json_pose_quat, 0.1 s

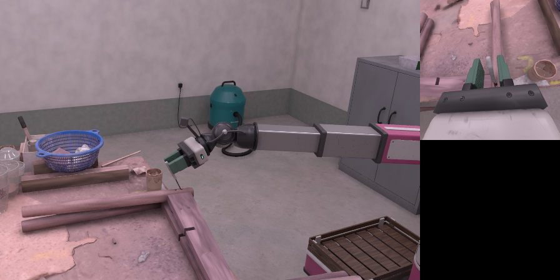R 262 1003 158, 3 90 -42, 100 -3 0, 28. Camera -810 1428 707, 83 -42 -37, -44 -90 5
{"arm": {"position": [0.262, 1.003, 0.158], "rotation": [0.373, -0.606, -0.588, -0.386], "gripper": 0.028}}

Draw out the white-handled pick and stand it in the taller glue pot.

{"arm": {"position": [0.263, 1.007, 0.158], "rotation": [0.373, -0.606, -0.587, -0.386]}}
